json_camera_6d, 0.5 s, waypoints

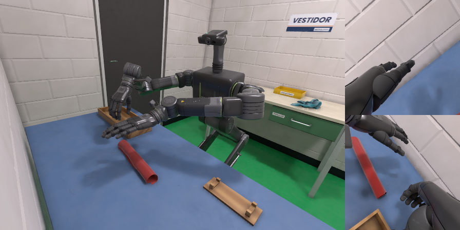R -239 -2 808, -8 91 40, -36 35 -86, 61, tips 15 9 124, 21 85 125, 4 84 125, -13 84 122, -28 87 109. L -177 103 632, -46 88 7, 66 29 69, 39, tips 72 -86 86, 25 -135 105, 4 -145 109, -17 -142 101, -39 -122 86. Base. Camera 1266, 7 -91 -41
{"right": {"position": [-0.239, -0.002, 0.808], "rotation": [0.930, 0.215, -0.300, -0.360, 0.351, -0.865], "gripper": 0.061, "thumb": [0.015, 0.009, 0.124], "index": [0.021, 0.085, 0.125], "middle": [0.004, 0.084, 0.125], "ring": [-0.013, 0.084, 0.122], "little": [-0.028, 0.087, 0.109]}, "left": {"position": [-0.177, 0.103, 0.632], "rotation": [-0.592, -0.366, 0.718, 0.659, 0.293, 0.693], "gripper": 0.039, "thumb": [0.072, -0.086, 0.086], "index": [0.025, -0.135, 0.105], "middle": [0.004, -0.145, 0.109], "ring": [-0.017, -0.142, 0.101], "little": [-0.039, -0.122, 0.086]}, "base": [0.000, 0.000, 0.000]}

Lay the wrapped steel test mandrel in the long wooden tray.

{"right": {"position": [-0.239, -0.001, 0.808], "rotation": [0.929, 0.215, -0.300, -0.360, 0.351, -0.864], "gripper": 0.061, "thumb": [0.015, 0.009, 0.124], "index": [0.021, 0.084, 0.125], "middle": [0.004, 0.085, 0.125], "ring": [-0.012, 0.085, 0.122], "little": [-0.028, 0.087, 0.109]}, "left": {"position": [-0.177, 0.104, 0.632], "rotation": [-0.592, -0.367, 0.718, 0.659, 0.292, 0.693], "gripper": 0.096, "thumb": [0.018, 0.012, 0.123], "index": [0.021, -0.107, 0.124], "middle": [0.004, -0.107, 0.125], "ring": [-0.013, -0.107, 0.122], "little": [-0.028, -0.105, 0.102]}, "base": [0.000, 0.000, 0.000]}
